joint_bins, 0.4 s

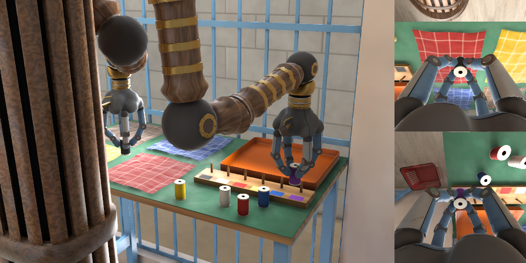R joints -33 -9 46 108 6 -102 -57, 469 -370 101, -1 0 -100, 70 72 0, 26, tips 0 -22 179, 22 0 179, 0 23 179, -23 0 179. L joints -89 50 130 117 -37 -81 -91, 411 189 102, 0 0 -100, -72 70 0, 25, tips 0 23 178, 22 0 178, 0 -22 178, -23 0 178. Torso joints 629. Base. Camera -643 -750 618, 80 50 -33, 52 -85 -2

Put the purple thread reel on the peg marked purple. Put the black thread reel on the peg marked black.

130 151 136 112 112 128 114 14 128 128 128 127 129 127 128 127 128 128 128 128 126 139 112 111 109 140 155 14 128 128 128 128 128 128 128 128 128 128 128 128 128 128 128 128
